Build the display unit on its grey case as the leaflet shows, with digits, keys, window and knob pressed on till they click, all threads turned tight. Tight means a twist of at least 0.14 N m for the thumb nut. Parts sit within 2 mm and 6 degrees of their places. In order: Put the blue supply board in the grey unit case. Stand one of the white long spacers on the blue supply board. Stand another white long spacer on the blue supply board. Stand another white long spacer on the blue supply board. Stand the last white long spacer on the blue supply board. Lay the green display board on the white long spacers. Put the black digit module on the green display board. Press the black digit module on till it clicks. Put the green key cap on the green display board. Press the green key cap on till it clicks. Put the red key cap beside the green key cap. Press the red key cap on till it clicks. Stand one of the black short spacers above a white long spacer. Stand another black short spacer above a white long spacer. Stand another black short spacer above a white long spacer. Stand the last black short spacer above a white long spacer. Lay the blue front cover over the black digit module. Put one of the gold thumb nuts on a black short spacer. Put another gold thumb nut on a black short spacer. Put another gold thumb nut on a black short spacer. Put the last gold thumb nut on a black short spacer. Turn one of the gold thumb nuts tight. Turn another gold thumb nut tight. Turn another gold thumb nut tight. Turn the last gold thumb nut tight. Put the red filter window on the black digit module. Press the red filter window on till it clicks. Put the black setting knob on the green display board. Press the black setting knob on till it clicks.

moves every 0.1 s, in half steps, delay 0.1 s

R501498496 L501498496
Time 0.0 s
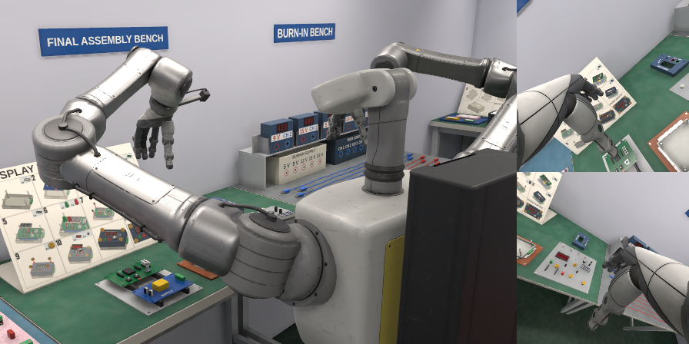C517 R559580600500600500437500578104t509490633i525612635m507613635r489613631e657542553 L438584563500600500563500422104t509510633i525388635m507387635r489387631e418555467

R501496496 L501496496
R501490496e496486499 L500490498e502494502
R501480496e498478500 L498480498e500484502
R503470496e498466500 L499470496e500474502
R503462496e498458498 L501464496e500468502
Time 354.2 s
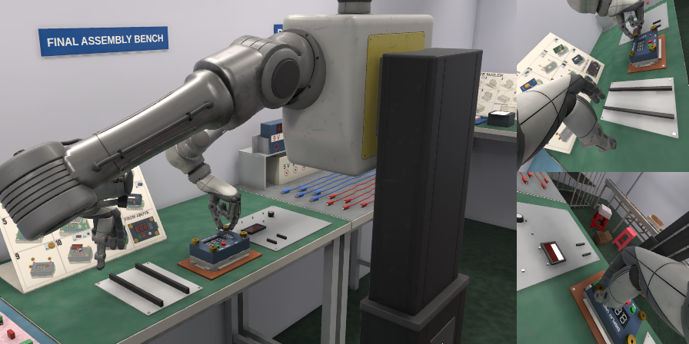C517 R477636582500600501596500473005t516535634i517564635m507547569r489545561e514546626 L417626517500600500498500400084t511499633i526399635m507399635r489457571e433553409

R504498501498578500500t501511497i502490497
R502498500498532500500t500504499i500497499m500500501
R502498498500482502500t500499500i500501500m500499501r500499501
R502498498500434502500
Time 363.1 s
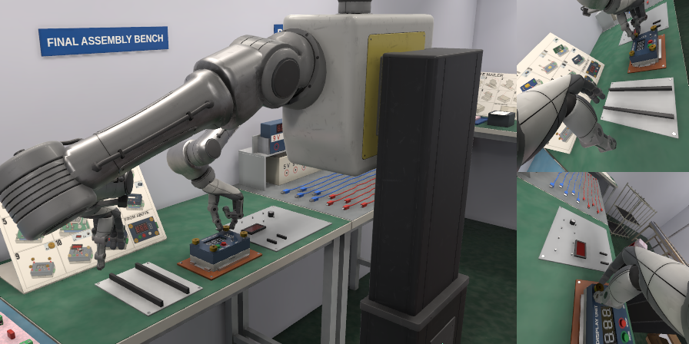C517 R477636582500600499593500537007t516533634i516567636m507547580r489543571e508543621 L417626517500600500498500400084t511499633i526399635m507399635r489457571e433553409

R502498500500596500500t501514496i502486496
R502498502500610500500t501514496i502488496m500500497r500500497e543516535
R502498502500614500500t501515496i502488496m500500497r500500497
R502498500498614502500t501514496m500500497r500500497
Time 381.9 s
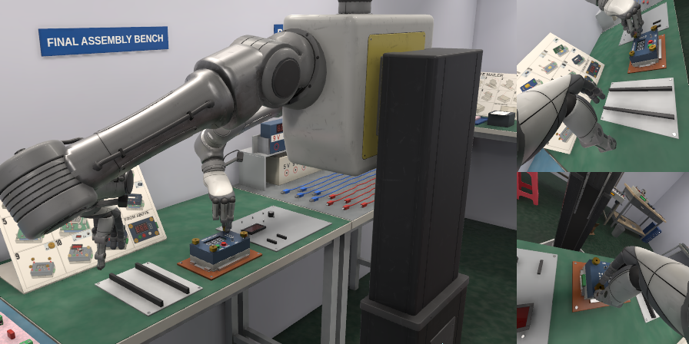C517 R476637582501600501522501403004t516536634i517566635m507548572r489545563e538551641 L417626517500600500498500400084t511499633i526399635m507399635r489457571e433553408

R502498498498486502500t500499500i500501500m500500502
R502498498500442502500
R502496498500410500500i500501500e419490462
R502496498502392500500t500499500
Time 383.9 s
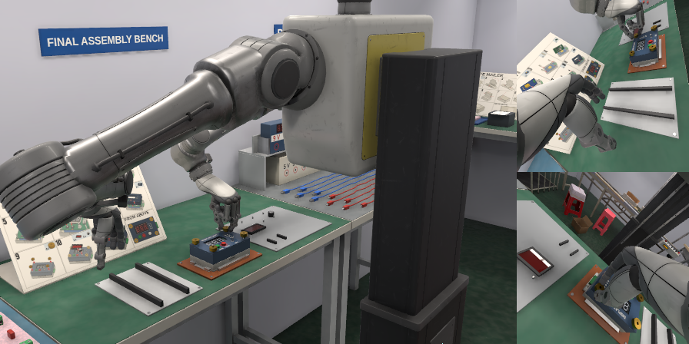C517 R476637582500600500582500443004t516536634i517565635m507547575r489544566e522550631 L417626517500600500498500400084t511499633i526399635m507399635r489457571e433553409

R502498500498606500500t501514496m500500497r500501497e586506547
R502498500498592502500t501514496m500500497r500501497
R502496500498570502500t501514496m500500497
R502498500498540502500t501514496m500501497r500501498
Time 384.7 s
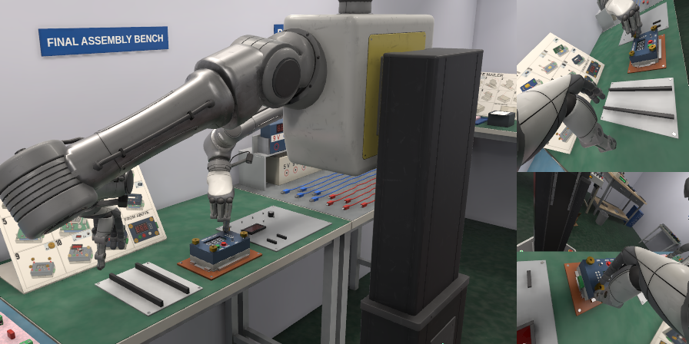C517 R476637582500600500505500400005t516536634i517565635m507548568r489546560e543552643 L417626517500600500498500400084t511499633i526399635m507399635r489457571e433553409

R504496501500486500500t500504499i500497499
R502496498500470500500t500499500i500501500
R502498498500440500500
R504498501500410500500e417490462
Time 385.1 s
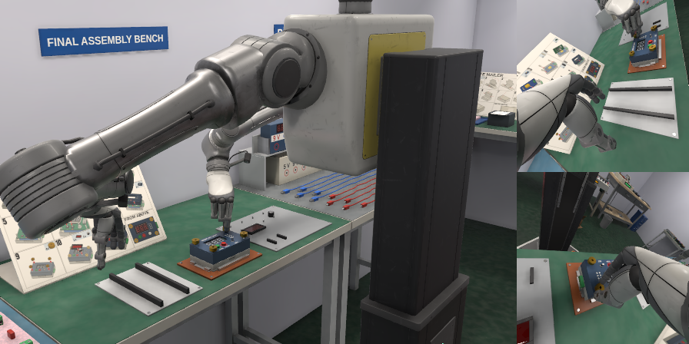C517 R476637582500600500515500401007t516535634i517567635m507548568r489546560e541552642 L417626517500600500498500400084t511499633i526399635m507399635r489457571e433553409

R502496500500390500500t500500499i500501500
R502496500502384500500t500499500i500502500
R502498498502382500500t500498500e411486441
R504498501502382498500t500499500i500500499
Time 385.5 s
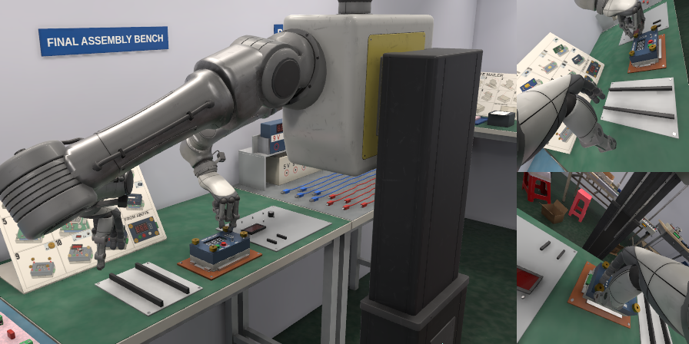C517 R477636582499600499576500434009t516533634i517568635m507548568r489546560e525550633 L416626517500600500498500400084t511499633i526399635m507399635r489457571e433553409

R504498501502382498500t500498500i500499500m500499503r500499503
R504500501504386501500t500502500i499501501m499499512r500497511e444480456
R502500500502406500500t501504500i500499501
R502498500502434500500i500496500
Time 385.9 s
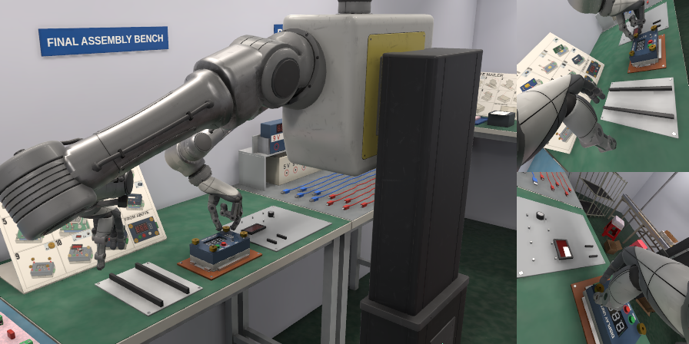C517 R477637582500600499599500511010t516532634i516569635m507547573r489545564e512547624 L417626517500600500498500400084t511499633i526399635m507399635r489457571e433553409

R504498501502478500500t500499500i501494500
R504500503502522500500t500502499i500498499
R504500501500566500500t501509498i501494498m500500499r500500499
R502498500500596500500t501515496i501490496m500500496r500500497
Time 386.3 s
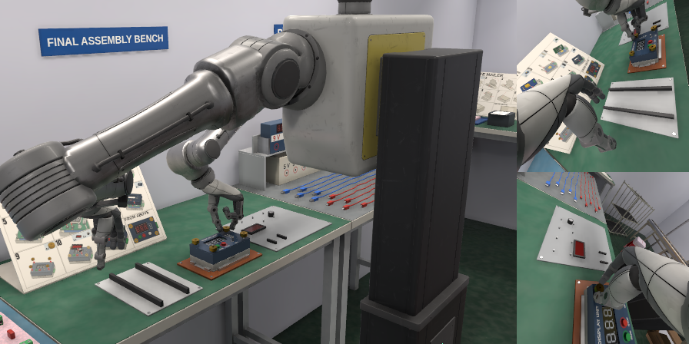C517 R477636582500600500595500531008t516533634i517566636m507547580r489543571e509546622 L417626517500600500498500400084t511499633i526399635m507399635r489457571e432553409

R502498500500610500500t502516495i502488496e547516536
R502498502500614500500t501514495m500500497r500500497
R502498500500614500500t501514496m500500497r500500497
R504498501498612502500t501513496m500500497r500500497e579514552
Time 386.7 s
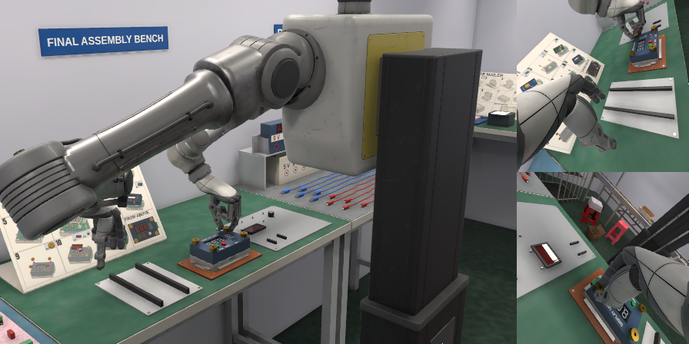C517 R476637582500600501592500460004t516536634i517565635m507547576r489544568e518549629 L417626517500600500498500400084t511499633i526399635m507399635r489457571e433553409

R504496501498612502500t501514496m500500497r500501497
R502498500498608502500t501514496m500500497r500501497
R502498500498592502500t501514496m500500497r500501497e579506539
R504498501498568502500t501510497i501491497
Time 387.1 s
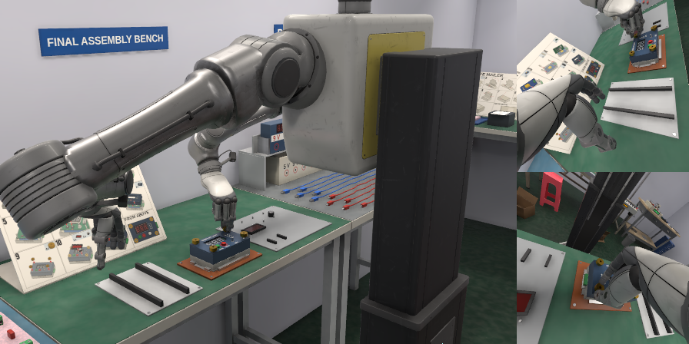C517 R476637582500600501529500404004t516536634i517565635m507548572r489545563e539552641 L417626517500600500498500400084t511499633i526399635m507399635r489457571e433553409

R504498501498526502500t500503499i500497499m500500501r500500501
R502496498500486502500t500499500i500501500m500500502
R502498498500442502500
R502496498500410500500t500499500
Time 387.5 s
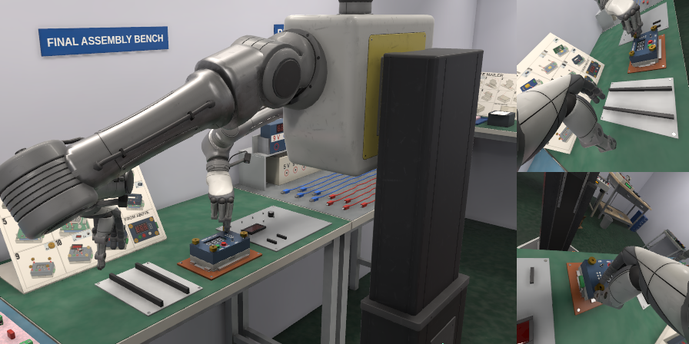C517 R476637582500600500515500401006t516535634i517567635m507547572r489545563e541552642 L417626517500600500498500400084t511499633i526399635m507399635r489457571e433553408

R502496500500392500500i500501500e403488449
R502496500502386500500t500499500
R502498500502382500500i500501500
R504498499502380498500t500498500m500500501r500499501e420484442
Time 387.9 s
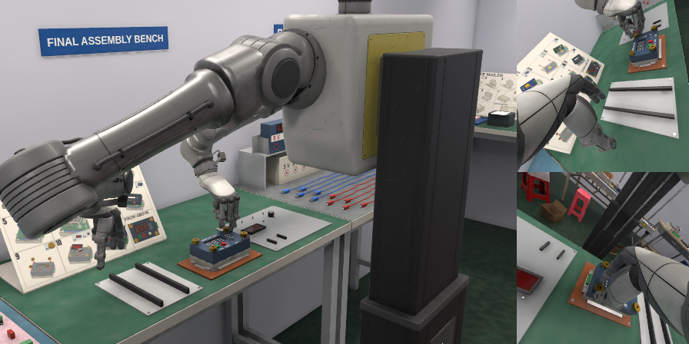C517 R477636582499600499575500434008t516533634i517568635m507548573r489545564e525550633 L416626517500600500498500400084t511499633i526399635m507399635r489457571e433553409

R504498499502382498500
R502500500502386500500t500502500i499500500m500499507r500499508
R502500500502406500500t501504500i500497500e459482467
R504500501504432501500t501504500i500497500m500500505
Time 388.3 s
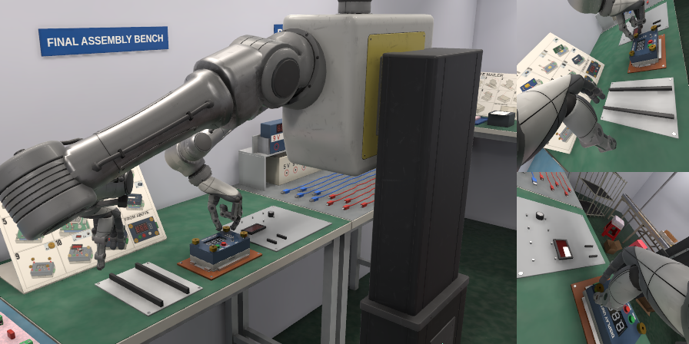C517 R477637582500600499598500519008t516533634i517569635m507547577r489543569e510546622 L417626517500600500498500400084t511499633i526399635m507399635r489457571e433553409

R504498501502478500500t500499500i500496500
R504498501502522500500t500503499i500498499
R502498500500566500500t501509498i501493498m500500498r500500498
R502500500500596500500t501515496i501489496m500500496r500500497
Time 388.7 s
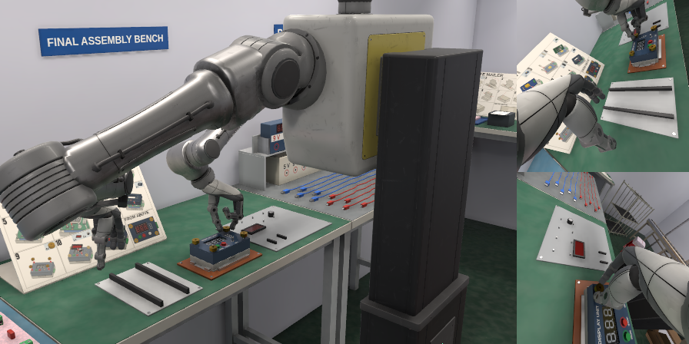C517 R477636582500600500595500531008t516533634i517567635m507547580r489543572e509546622 L417626517500600500498500400084t511499633i526399635m507399635r489457571e433553409

R502498502500610500500t501515496i501488496r500500497e547518536
R502498502500612500500t501514496i502488496m500500497r500500497
R502498500498614502500t501514496m500500497r500500497e569512550
R502498500498614502500t501514496m500500497r500500497
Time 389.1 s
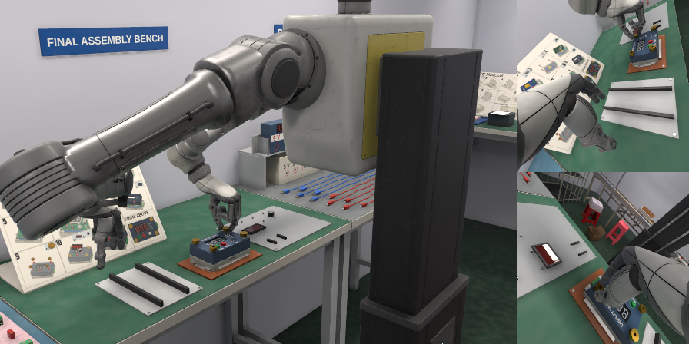C517 R476637582500600501587500451004t516536634i517565635m507547576r489543568e522550631 L417626517500600500498500400084t511499633i526399635m507399635r489457571e433553409

R504498501498612502500t501514496m500500497r500501497
R504498501498608500500t501513496m500500497r500501497
R504498501498592502500t501513495m500500497r500501497e575508537
R502498500498568502500t501510497i501491497
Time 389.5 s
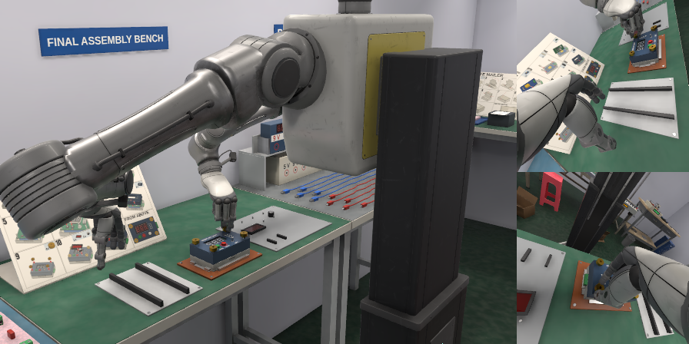C517 R476637582501600501537500407004t516536634i517565635m507547572r489544564e535552639 L417626517500600500498500400084t511499633i526399635m507399635r489457571e433553409

R502498498498528502500t500503499i500497499m500500501r500500501
R502498498500486502500t500499500i500501500m500500502
R502498498500442502500
R502496500500410500500t500499500
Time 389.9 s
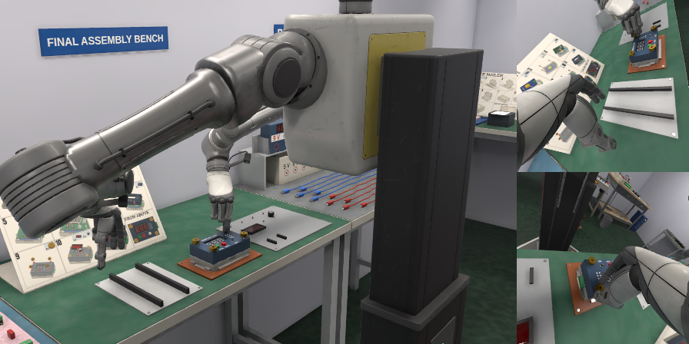C517 R476637582500600500515500401006t516534634i517566635m507547572r489545564e541552642 L417626517500600500498500400084t511499633i526399635m507399635r489457571e433553409

R502496500500392500500i500500499e403488449
R502498498502384500500t500498500i500501500
R502498498502382500500
R504498501502382500500i500501500r500500501e420482444
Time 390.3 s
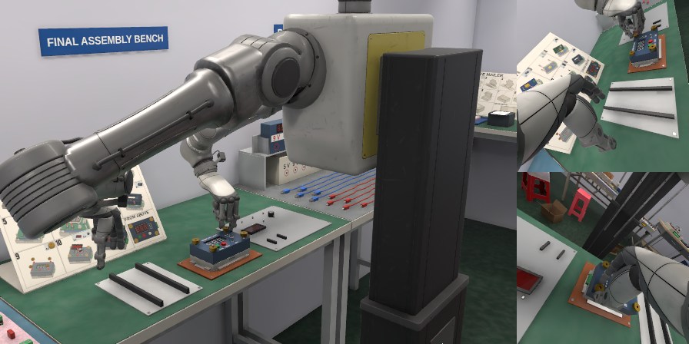C517 R476637582499600499575500434008t516533634i517568635m507547572r489545564e525550633 L416626517500600500498500400084t511499633i526399635m507399635r489457571e433553409

R504498501502382500500t500499500m500499503r500499504
R504498501504384501500t500501500i499501500m499500508r500499507
R504500501504406499500t501504500i499498501
R504500501502434498500
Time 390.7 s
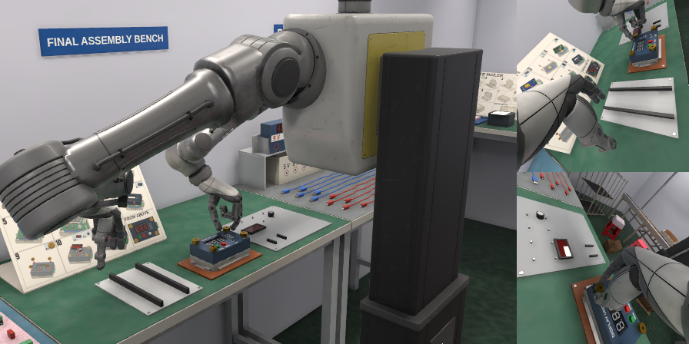C517 R477637582499600499598501520010t516532634i517570635m507547578r489543570e510546622 L417626517500600500498500400084t511499633i526399635m507399635r489457571e433553409

R502500500502478500500t500501500i500496500
R502498500502522500500t500501500i500498500
R504498501500566500500t501507498i501494498m500500499r500500499e514508512
R502498500500594500500t501512496i502488496m500500496r500500497
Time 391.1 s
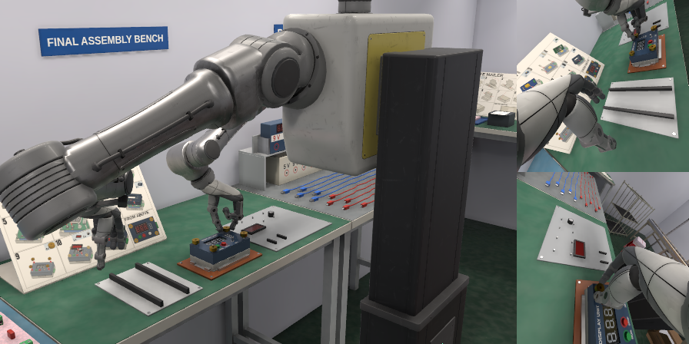C517 R477637582500600500595500531008t516533634i517567636m506547580r489544571e510547622 L417626517500600500498500400084t511499633i526399635m507399635r489457571e433553409

R502498502500610500500t501515496i502487496
R502498500500614502500t501513496m500500497r500500497
R502496500498614502500t501513496m500500497r500500497e569516550
R502496500498614502500t501513496i502488496m500500497r500500497
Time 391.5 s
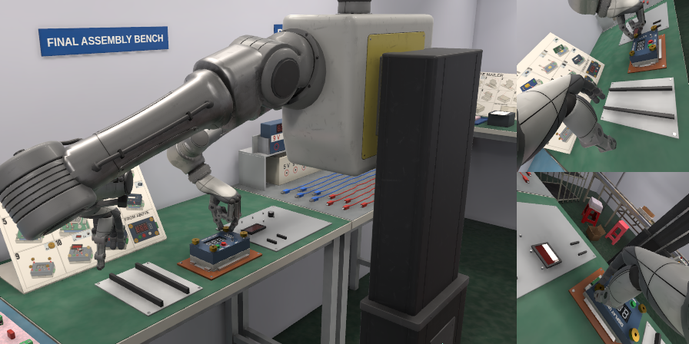C517 R477637582500600501592500460005t516535634i517565635m507547576r489544568e519550629 L417626517500600500498500400084t511499633i526399635m507399635r489457571e433553409

R502498500498612500500t501513496m500500497r500501497
R504498501498608500500t501513496m500500497r500501497e589510547
R504498501498590502500t501513496m500500497r500501497
R502498500498570502500t501513496m500500497r500501497
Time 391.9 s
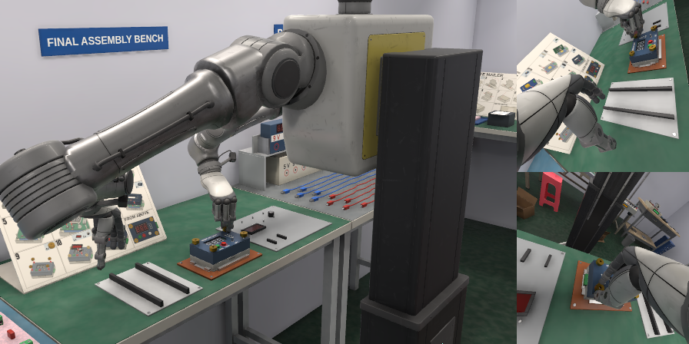C517 R476637582501600501537500407005t516535634i518565635m507548573r489544564e535552639 L417626517500600500498500400084t511499633i526399635m507399635r489457571e433553408

R502498500498540502500t501513496m500500497
R502498500500516502500t501513496m500501497r500501498
hold
hold
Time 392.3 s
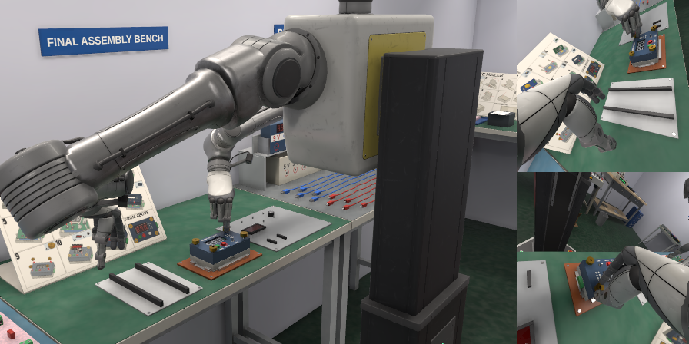C517 R476637582500600500504500400005t516536634i518565635m507548568r489546560e544553642 L417626517500600500498500400084t511499633i526399635m507399635r489457571e433553409

R504498499500486502500t501510497i501491497
R504496499500468502500t500503499i500497499
R502496500500438500500t500499500i500501500
R502496500500412500500e415488462
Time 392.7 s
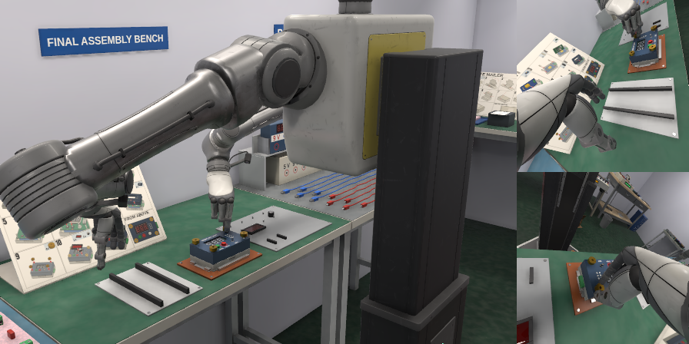C517 R477637582499600500515500401006t516535634i517565635m507549568r489546560e542553642 L417626517500600500498500400084t511499633i526399635m507399635r489457571e433553409

R502496498502392500500t500499500
R502498498502384500500t500499500i500500499
R504498501502382498500t500498500i500501500e409486440
R504498501502384498500i500502500
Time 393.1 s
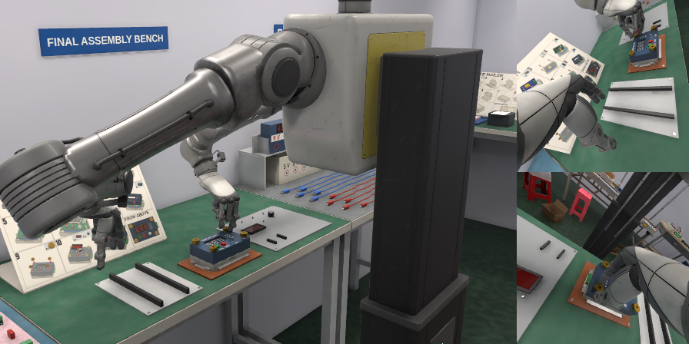C517 R476636582499600499576500435008t516533634i517567635m507549568r489546560e525551633 L416626517500600500498500400084t511499633i526399635m507399635r489457571e433553409

R504498501502382500500m500500501r500500501
R504500501502386500500t500501500i499499500m500498513r501497511e444482456
R504500501504406501500t500504500i499496500
R502500500504434501500r500499508
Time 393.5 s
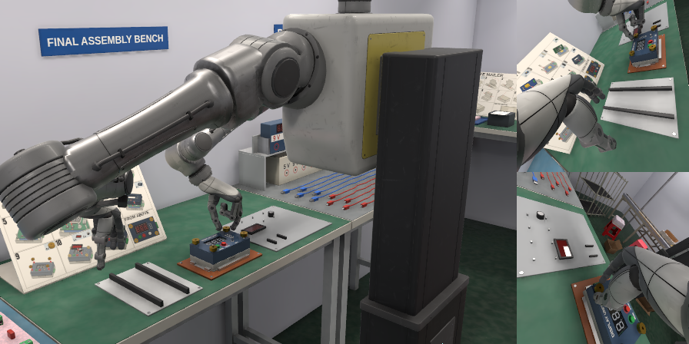C517 R477637582500600499599501511010t516532634i517569635m507547571r489545563e512547624 L417626517500600500498500400084t511499633i526399635m507399635r489457571e433553409

R502500500502478500500t500501500i500495500m500501502
R504498501500522500500t500504499i501495498
R504498501500566500500t501511497i502489496m500500497r500500497
R502500500500594500500t502518494i503483493m500500496e531518523
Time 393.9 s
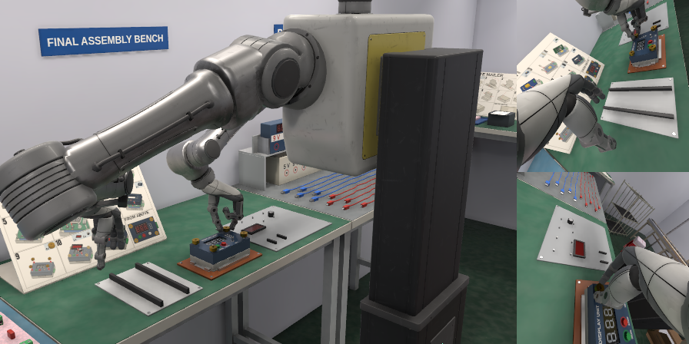C517 R477637582500600500597500525006t516534634i517565635m507547580r489544571e511547623 L417626517500600500498500400084t511499633i526399635m507399635r489457571e433553409

R502498500500610500500t501518494i502485494r500500497
R502496500500614500500t501518494i502484494m500500497r500500497
R502498500498614500500t502517494m500500497r500500497e567516548
R502498500498612502500t502517494m500500497r500500497
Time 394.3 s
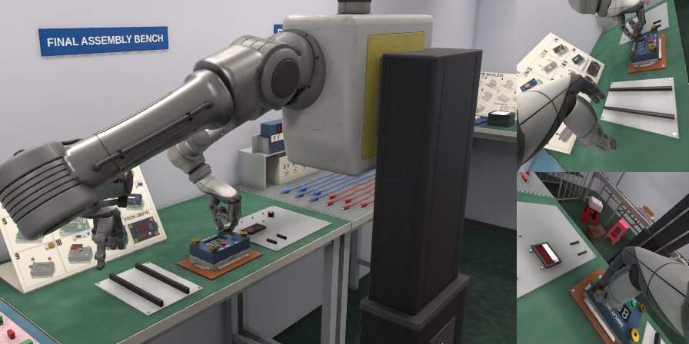C517 R477637582500600501592500460004t516535634i517564635m507547576r489544567e519550629 L417626517500600500498500400084t511499633i526399635m507399635r489457571e433553409

R502496500498612502500t502517494m500500497r500501497
R502496500498608500500t502517495m500500497r500501497e589510547
R502498500498590500500t502517495m500500497r500501497
R502498500498568502500t501513496i502488496
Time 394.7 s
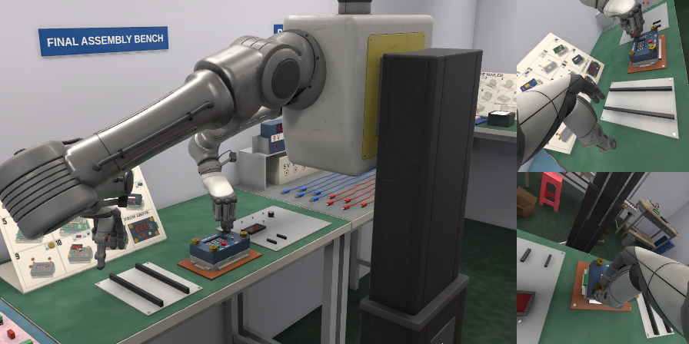C517 R476637582501600501537500407004t516535634i517564635m507548572r489544563e535552639 L417626517500600500498500400084t511499633i526399635m507399635r489457571e433553408

R504496501498528502500t500505499i500496499m500500501r500500501
R504496501500488502500t500500499i500501500m500500502
R502498500500444502500t500499500
R502498498500414502500e421488465
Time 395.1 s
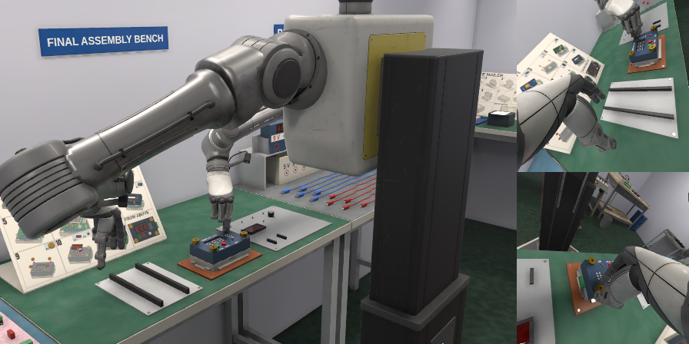C517 R477637582500600500514500401006t516534634i517566635m507547572r489545563e542553642 L417626517500600500498500400084t511499633i526399635m507399635r489457571e433553408

R502496498500396500500t500499500i500500499
R502496500502388500500t500499500i500501500
R502498498502386500500
R504498501502386498500e420484444
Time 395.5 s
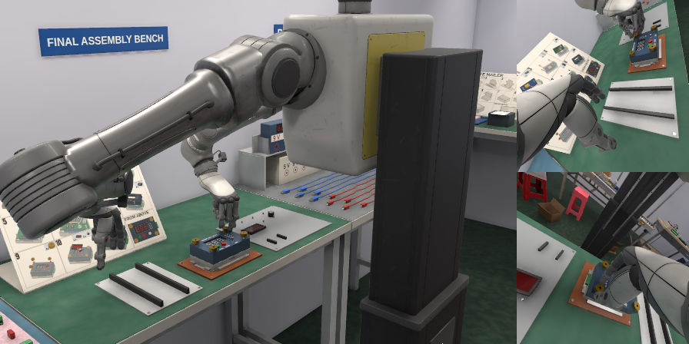C517 R476636582499600499580500440009t516533634i517568635m507548573r489545563e522551631 L417626517500600500498500400084t511499633i526399635m507399635r489457571e433553409

R504500501502386498500t500499500m500500502r500499502
R504500501502388500500t500501500m499499508r500499508
R504500499502408500500t501504500i500497500e459482467
R504498501502436500500r500500505
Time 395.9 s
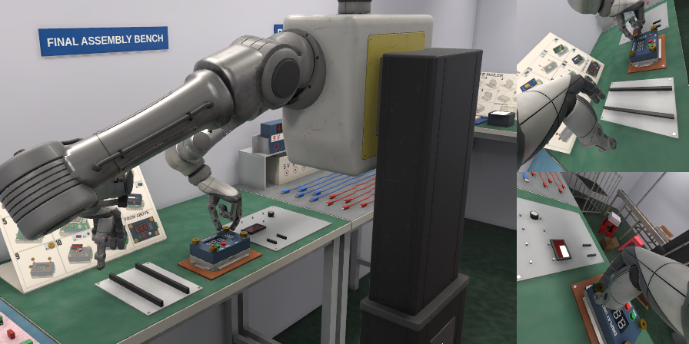C517 R477637582500600499600500505009t516532634i517568635m507547576r489544566e513548624 L417626517500600500498500400084t511499633i526399635m507399635r489457571e433553409

R502498500502478500500t500499500i500496500
R502498500502516500500t500502499i500498499
R504500501502546500500t501510497i501492497m500501498r500500498
R504500499500558500500t501517495i502485495m500500496r500500497
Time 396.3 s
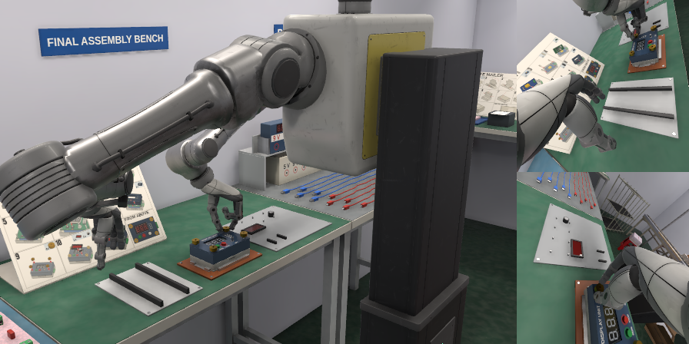C517 R477637582500600500597500526007t516533634i517566635m506547580r489544571e510546622 L417626517500600500498500400084t511499633i526399635m507399635r489457571e433553409

R502498500500542500500t502518494i503484494r500500497
R502498500t501518495m500500497r500500497
Rt501518495m500500497r500500497
Rt501518495m500500497r500500497
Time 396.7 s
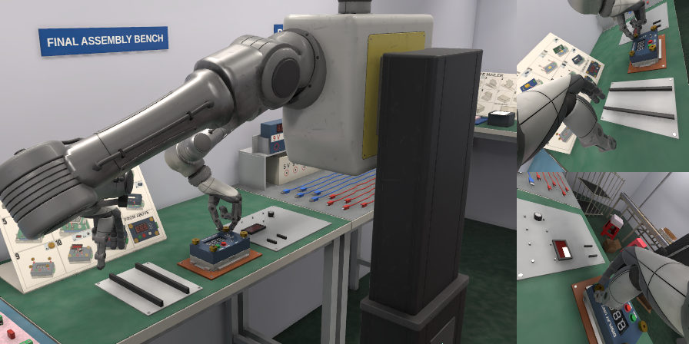C517 R477637582500600500600500498004t516535634i518564635m506547576r489544567e513548624 L417626517500600500498500400084t511499633i526399635m507399635r489457571e433553409

R502498500500502500500t502522492i502481492m500500497r500501497
R504498501500508500500t504536483i505467483m500500497r500501497
R504500501500518500500t506545475i508459475m500500497
R502500500498532500500t506545475m500500497r500501498
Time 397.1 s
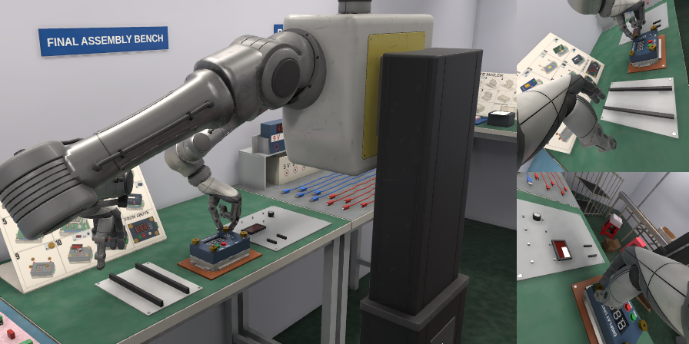C517 R477637582500600500600500496004t516536634i517564634m507547573r489544563e513548624 L417626517500600500498500400084t511499633i526399635m507399635r489457571e433553409

R502498500500544502500t506545474i508459474m500500497r500501498
R504498501500552502500t506544475m500501498r500501498e525506520
R504498501500558500500t506544475i509457473m500501498r500501499
R504498501498562500500t506544475
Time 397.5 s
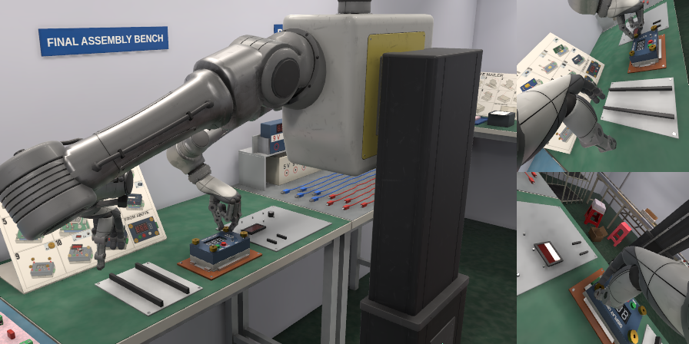C517 R476637582500600500595500469003t516537633i518565635m507548569r489546561e517550628 L417626517500600500498500400084t511499633i526399635m507399635r489457571e433553409

R504500501498564500500t506544475
R504498501500562502500t506544475e542508527
R504498501500562502500t506544475
R504498501500558500500t506544475
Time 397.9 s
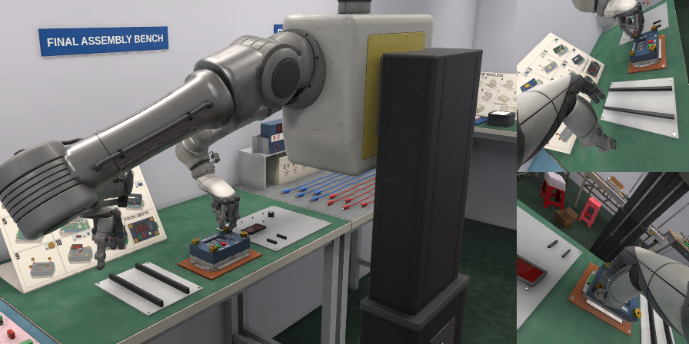C517 R476637582500600500573500431003t516537633i518565635m507548568r489546560e525552633 L417626517500600500498500400084t511499633i526399635m507399635r489457571e433553409

R504500501498552500500t506544475e539504523
R502500500498538502500t506544475i509457474
R504498501500526502500t506544475
R504498501500514500500t506544475
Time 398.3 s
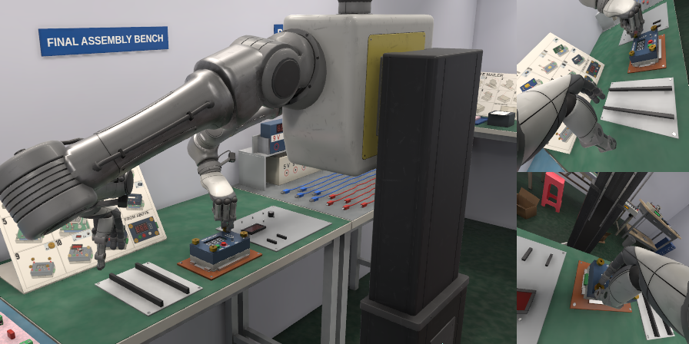C517 R476637582500600500543500410003t516537633i518565635m507548568r489546560e534552638 L417626517500600500498500400084t511499633i526399635m507399635r489457571e433553409

Rt506544475
Rt506544475
R504500499500502502500t506544475
Rt506544475
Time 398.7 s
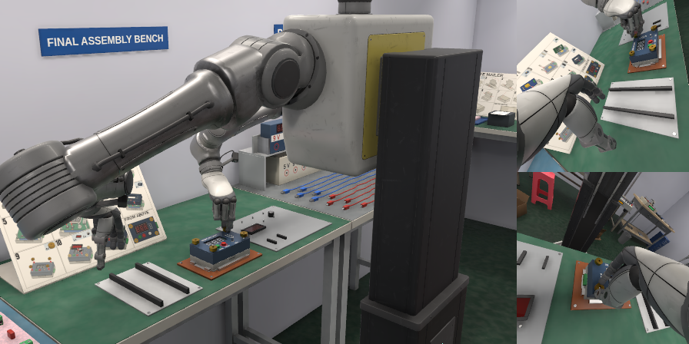C517 R476637582500600500540500408003t516537634i518565635m507548568r489546560e535552639 L417626517500600500498500400084t511499633i526399635m507399635r489457571e433553409

R504498501t506544475
Rt504535483i506466482
Rt501513496i501487496
Rt500499500i500501500
hold
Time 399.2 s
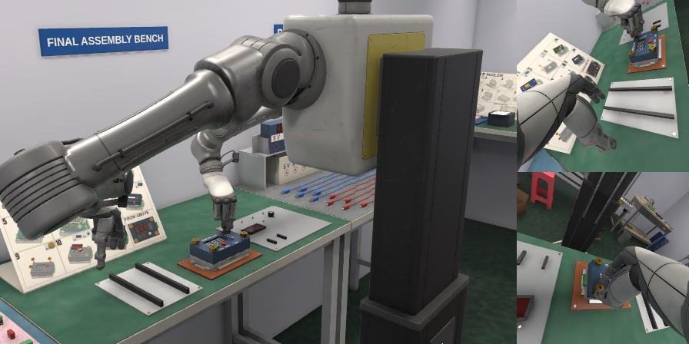C517 R477637582500600500540500408005t516535634i518565635m507548568r489546560e535552639 L417626517500600500498500400084t511499633i526399635m507399635r489457571e433553409

Ri500501500
Rt500500499
Rt500498500i500502500
Rt500498499
Rt500499500
Rt500499500m500499503r500499503
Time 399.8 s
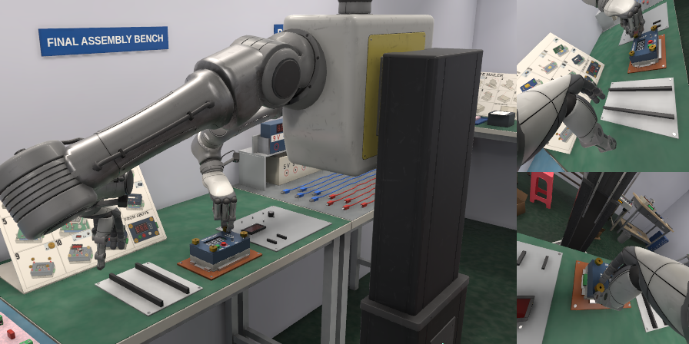C517 R477637582500600500539500408010t516532633i518569635m507548568r489546560e535552639 L417626517500600500498500400084t511499633i526399635m507399635r489457571e433553409

Rt500499501i499501500m500499506r500499506
R502496498t500497500i499503500m500500506r500499506
R502484498t500497500m500500504r500499506
R504472499500496500500m500500502r500498505
